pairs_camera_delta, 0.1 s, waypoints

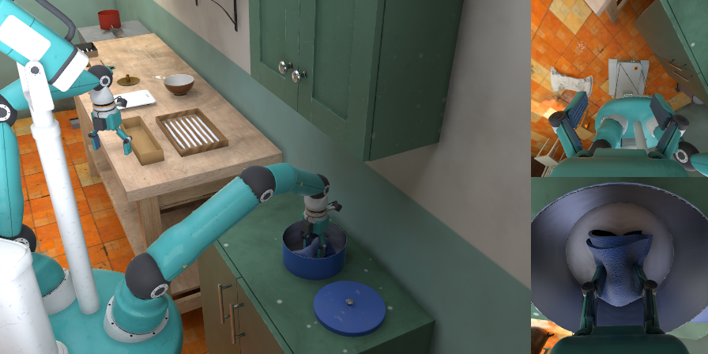R 151 225 1679, 1 85 52, 68 38 -63, 45. L -461 -78 1631, 1 85 52, 95 16 -28, 96. Camera 1111, -1 -85 -52

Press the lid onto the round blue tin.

R: position x=+0 y=-1 z=-1 rotation rx=-0.3 ry=+0.4 rz=+0.1 grip=+25 | L: position x=+1 y=+1 z=+0
